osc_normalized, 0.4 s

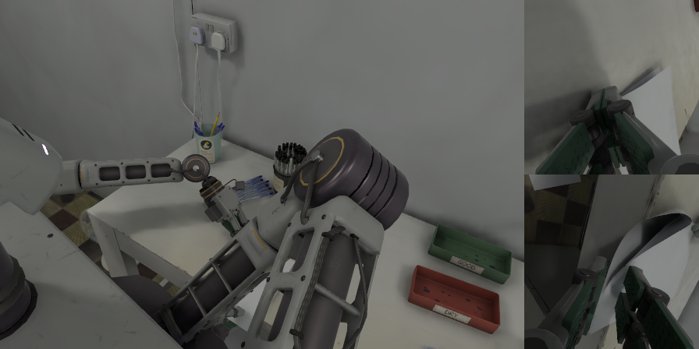R 339 23 14, 71 6 -70, 70 8 71, 21. L 529 134 18, 6 -74 -68, 6 -67 74, 0. Camera 30 -288 770, 61 47 -63, 63 -77 4

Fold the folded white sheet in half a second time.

[0.032, 0.001, 0.026, 0.000, 0.000, 0.000, 1.00, 0.000, 0.000, 0.000, 0.000, 0.000, 0.000, 1.00]
